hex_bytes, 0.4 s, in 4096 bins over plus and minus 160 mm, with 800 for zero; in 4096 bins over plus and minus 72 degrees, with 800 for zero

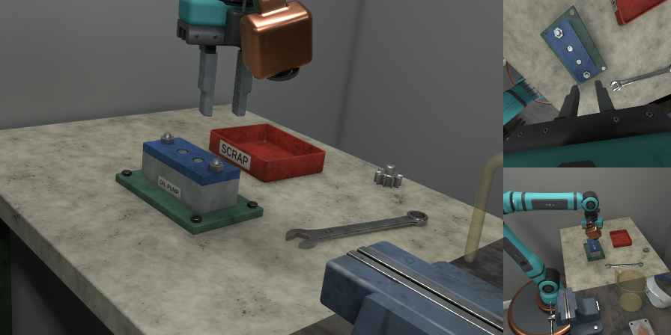R -12 196 720, 0 100 0, 93 0 37, 30. Camera 339, 4 35 94, 99 -11 0

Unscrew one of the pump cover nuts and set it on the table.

8058058627FB7FF85DBA9
